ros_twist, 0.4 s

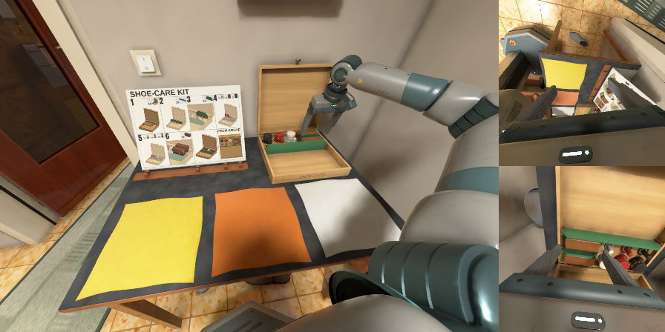R 585 -575 92, 25 -8 -97, 30 95 0, 102. L 566 336 282, 0 -50 -87, 100 1 0, 128. Head -26 41. Camera 130 -37 460, 67 -33 -66, -43 -90 0

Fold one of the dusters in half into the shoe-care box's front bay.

right_twist: {linear: {x: -0.022, y: 0.027, z: 0.026}, angular: {x: 0.00, y: 0.00, z: 0.00}}
right_gripper: {position: 0.092}
left_twist: {linear: {x: -0.010, y: -0.050, z: -0.013}, angular: {x: 0.05, y: -0.01, z: 0.01}}
left_gripper: {position: 0.122}
head: {pan: 0.00, tilt: 0.00}
